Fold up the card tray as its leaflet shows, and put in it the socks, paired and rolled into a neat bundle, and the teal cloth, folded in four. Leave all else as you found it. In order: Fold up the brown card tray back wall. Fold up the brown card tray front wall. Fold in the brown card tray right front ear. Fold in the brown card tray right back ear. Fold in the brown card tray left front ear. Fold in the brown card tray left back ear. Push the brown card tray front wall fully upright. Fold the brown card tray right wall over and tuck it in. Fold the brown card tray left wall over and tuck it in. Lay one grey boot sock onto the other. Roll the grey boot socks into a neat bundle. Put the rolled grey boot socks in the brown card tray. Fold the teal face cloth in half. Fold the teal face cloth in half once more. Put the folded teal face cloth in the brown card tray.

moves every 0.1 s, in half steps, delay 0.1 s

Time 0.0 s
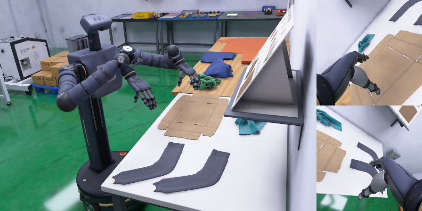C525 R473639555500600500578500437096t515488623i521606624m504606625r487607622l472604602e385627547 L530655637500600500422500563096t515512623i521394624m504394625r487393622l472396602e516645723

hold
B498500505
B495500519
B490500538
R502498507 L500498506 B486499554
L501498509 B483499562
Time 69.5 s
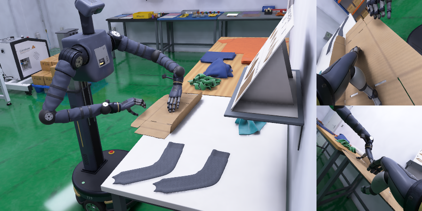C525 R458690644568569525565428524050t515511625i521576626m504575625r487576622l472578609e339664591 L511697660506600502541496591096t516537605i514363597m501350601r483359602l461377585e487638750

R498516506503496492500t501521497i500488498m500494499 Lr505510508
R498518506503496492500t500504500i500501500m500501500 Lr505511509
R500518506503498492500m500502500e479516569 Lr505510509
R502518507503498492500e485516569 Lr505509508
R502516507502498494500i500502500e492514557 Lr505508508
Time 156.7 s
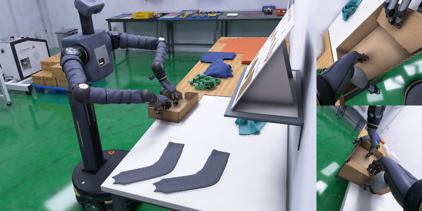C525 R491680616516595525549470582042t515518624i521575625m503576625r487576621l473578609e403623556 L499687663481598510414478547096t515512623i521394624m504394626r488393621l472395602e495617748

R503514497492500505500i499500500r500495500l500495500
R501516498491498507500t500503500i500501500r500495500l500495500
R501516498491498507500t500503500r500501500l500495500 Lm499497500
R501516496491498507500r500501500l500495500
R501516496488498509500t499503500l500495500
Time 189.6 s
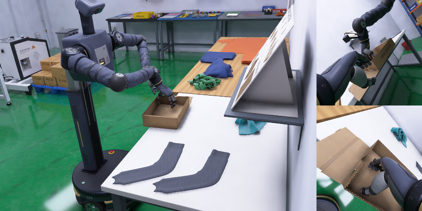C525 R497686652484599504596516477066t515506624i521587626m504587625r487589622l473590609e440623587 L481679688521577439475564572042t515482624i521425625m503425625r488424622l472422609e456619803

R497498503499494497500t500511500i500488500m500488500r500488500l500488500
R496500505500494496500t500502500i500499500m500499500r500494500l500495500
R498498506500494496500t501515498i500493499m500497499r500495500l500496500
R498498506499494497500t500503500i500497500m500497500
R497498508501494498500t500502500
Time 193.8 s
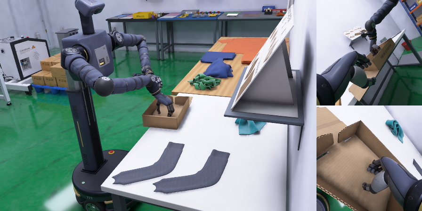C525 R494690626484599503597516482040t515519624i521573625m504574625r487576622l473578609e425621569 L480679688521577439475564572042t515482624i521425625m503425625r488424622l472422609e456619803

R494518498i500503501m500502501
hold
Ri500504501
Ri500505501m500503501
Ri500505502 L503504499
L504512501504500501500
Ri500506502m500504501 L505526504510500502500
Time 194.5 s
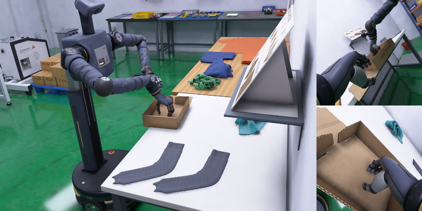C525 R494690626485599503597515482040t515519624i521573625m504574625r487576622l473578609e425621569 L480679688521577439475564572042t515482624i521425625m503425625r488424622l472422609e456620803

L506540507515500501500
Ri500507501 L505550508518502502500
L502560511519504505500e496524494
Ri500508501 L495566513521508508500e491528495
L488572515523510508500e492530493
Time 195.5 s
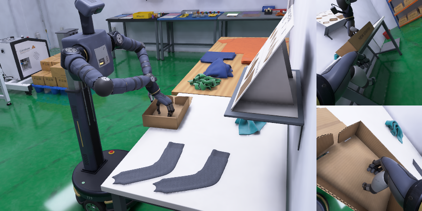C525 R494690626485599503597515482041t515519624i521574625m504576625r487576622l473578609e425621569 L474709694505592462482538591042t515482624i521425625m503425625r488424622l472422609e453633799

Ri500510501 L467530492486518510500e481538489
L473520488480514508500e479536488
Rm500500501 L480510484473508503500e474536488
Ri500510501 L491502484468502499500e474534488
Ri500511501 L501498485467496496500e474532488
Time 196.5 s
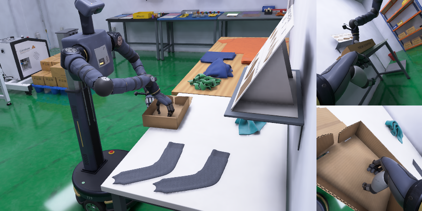C525 R494690626485599503597515482042t515518624i521574625m504576625r487576622l473578609e425621569 L469713688505565425489575565042t515482624i521425625m503425625r488424622l472422609e439651794

L523498506486484491500e485512494
L519500507492486493500e486508497
L513500505495490496500e490506498
hold
Ri501512501m500498501
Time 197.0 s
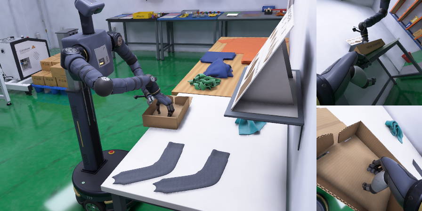C525 R494689626485599503597515482042t515518624i521575625m504576625r487576622l473578609e425621569 L474712690519558420487582556042t515482624i521425625m503425625r488424622l472422609e436653793

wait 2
Ri500512501
hold
Ri500512501 L503502497
R497520497
hold
L503502499
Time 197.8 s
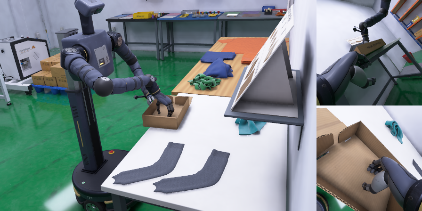C525 R494689626485599503597515482042t515518624i521575626m504575626r487576622l473578609e425621569 L474712690519557420487582556042t515482624i521425625m503425625r488424622l472422609e436653793

Ri500513500
L503502499
L508508496
L515516493
Rm501500500 L526524488
Ri501511501 L534530483
L539524480
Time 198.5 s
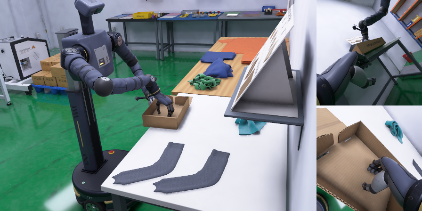C525 R494689626485599503597515482042t515518624i521576625m504575626r487576622l473578609e425621569 L477715689519557420487582556042t515482624i521425625m503425625r488424622l472422609e438656790

Rm499500500 L541516481
L545506482
Rm499501500 L547500481
Ri500510501 L542498484
L533498486
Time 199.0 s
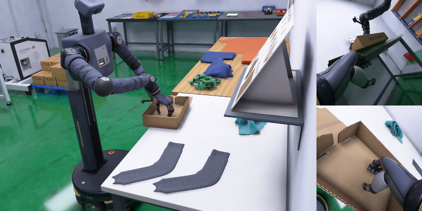C525 R494689626485599503597515482042t515518624i521576625m504575625r487576622l473578609e425621569 L489718683519557420487582556042t515482624i521425625m503425625r488424622l472422609e445660782

L521498490
Ri500510501
hold
Ri500509501
hold
L503496499
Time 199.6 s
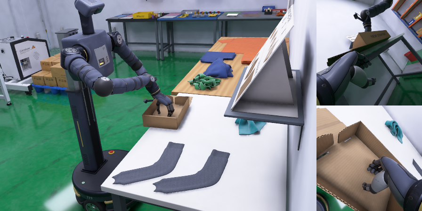C525 R494689626485599504597515482042t515518624i521576625m504575625r487576622l473578609e425621569 L492718682519557420487582556042t515482624i521425625m503425625r488424622l472422609e446661781

L503490499
L503482499
Rm501500500 L504474500
Ri500509501 L504468500
L504468500
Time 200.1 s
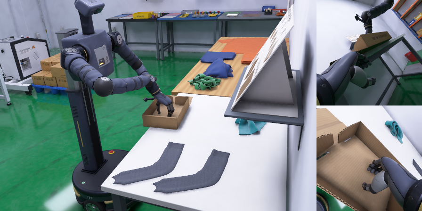C525 R494689626485599504597515482042t515518624i521576625m504575625r487576622l473578609e425621569 L493713682519557420487582556042t515482624i521425625m503425625r488424622l472422609e446658784

L503468497m501500500
Ri500508501m499500500 L505466498
L505466498
L504464500
L504464500m500497500
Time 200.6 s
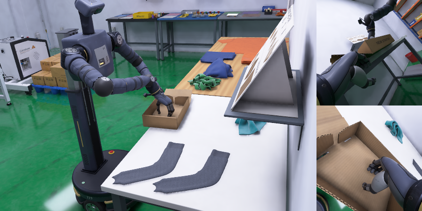C525 R494689626485599504597515482042t515518624i521575625m504575625r487576622l473578609e425621569 L493704681519558421487582556041t515482624i521425625m505427625r488424622l472422609e447653788

L504466500m500496500
Ri501508501 L505468498m499496500
L508468496500502500500m499496500
L514470497500506500500
L518470496500508500500m500497500
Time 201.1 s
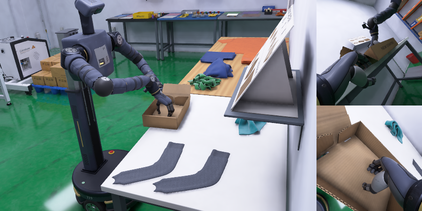C525 R494689626485599504597515482042t515518624i521576625m504575625r487576622l473578609e425621569 L494696681519557420487582556042t515482624i521425625m504425625r488424622l472422609e448650791

L520470497500506500500
L521472495500506500500
L522474493500508500500
L522478491500508500500
L521482489498508499500m500499500
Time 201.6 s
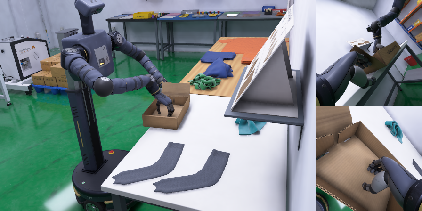C525 R494689626485599503597515482042t515518624i521575625m504575625r487576622l473578609e425621569 L499687680513557419491582556042t515482624i521426625m504424625r488424622l472422609e456644791

L520484486494510500500i501498500
Ri500508501 L519486483492510499500
L518488479492510499500m501500501
L516486478494510500500i500496501
L516484478494510500500m500502500
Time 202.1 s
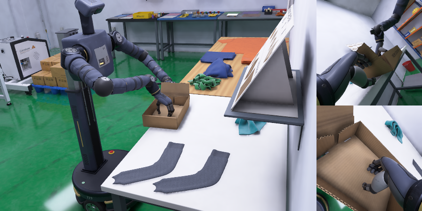C525 R494689626485599503597515482042t515518624i521576625m504575625r487576622l473578609e425621569 L503683677507552415496585552042t515482624i522427625m504423625r488424622l472422609e460645786

L516482478493508502500i500496501
L515482476493508502500i500496501
L515484478494508500500i500496500
L511488483496506500500i500496500
L506492489497504501500
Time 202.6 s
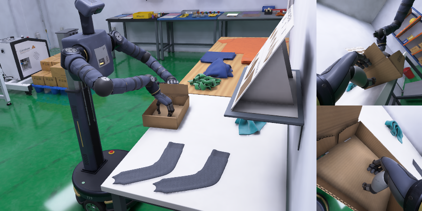C525 R494689626485599504597515482042t515518624i521575625m504575625r487576622l473578609e425621569 L507678671499546411501589546042t515482624i521425625m504425625r488424622l472422609e466647780

hold
hold
L505494498500502500500i499498500
L511488498500504500500
L516484497500508500500
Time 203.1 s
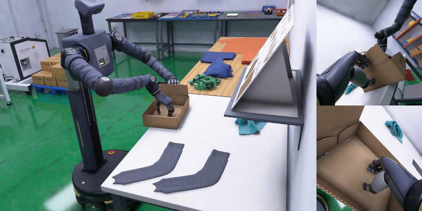C525 R494689626485599504597515482042t515518624i521576625m504575625r487576622l473578609e425621569 L507675670496545411502589545043t515482624i521424625m504425625r488424622l472422609e467646779

L515484493500510500500
L513490483502512501500i501499500
L505498474502512501500
L501502473504510500500
Ri500507501 L500506477507508498500i500499501
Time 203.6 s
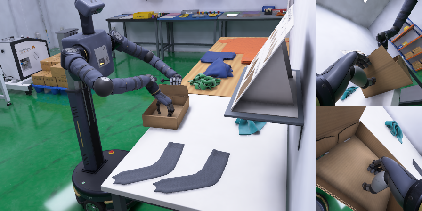C525 R494689626485599504597515482042t515518624i521575625m504575625r487576622l473578609e425621569 L509673668488545412506589545042t515482624i521424625m504425625r488424622l472422609e472645775

L500506483509504499500
L500506487511502498500
L500506489513502499500
L502504490513500499500
L502506490513500499500i500499500
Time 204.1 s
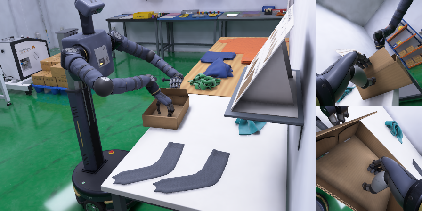C525 R494689626485599503597515482042t515518624i521576625m504575625r487576622l473578609e425621569 L509673665485552416510585552042t515482624i521424626m504425625r488424622l472422609e475643773

L502506490513500499500
L502506490513500499500
Ri501507501 L503506492513500499500
L502506494512502496500i499500500
L502506494512502496500
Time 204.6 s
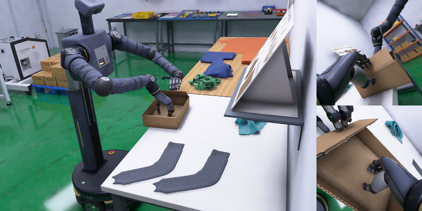C525 R494689626485599503597515482042t515518624i521576625m504575625r487576622l473578609e425621569 L508674663485561422511579560043t515482624i521424626m504425625r488424622l472422609e477639773

L502504494513500499500i500501500
L502504494513500499500
L502506494511500498500
L501506496509500499500i500502499
hold
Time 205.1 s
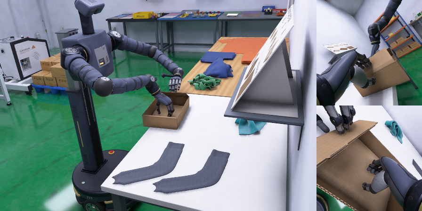C525 R494689626485599503597515482042t515518624i521576625m504575625r487576622l473578609e425621569 L508674663486570430514572568043t515482624i521424626m504425625r488424622l472422609e480634773

hold
hold
L503506499504500500500i500503500
L503506497507500498500
Ri500506501 L501508496509502499500
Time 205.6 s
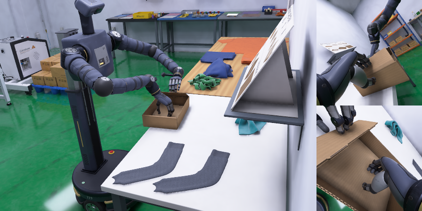C525 R494689626485599503597515482042t515518624i521576625m504575625r487576622l473578609e425621569 L508674663486571431515570570043t515482624i521424625m504425625r488424622l472422609e480634773

L502510494509502499500
L500512494511502498500i499504500
L500512494511502498500
L501512496511502498500
L501514496511502498500i500503500
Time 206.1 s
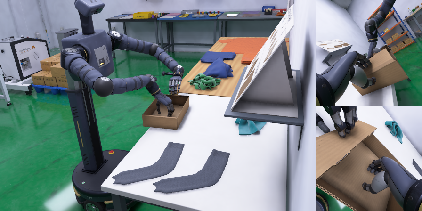C525 R494689626485599504597515482042t515518624i521575625m504575625r487576622l473578609e425621569 L508675662486577438517564575042t515482624i520425625m504424625r488424622l472422609e483630772

L500514494511502498500
Ri500506501 L500516494511502498500
L500516496511502498500i500503500
L500518496511502498500
L500520496511504498500
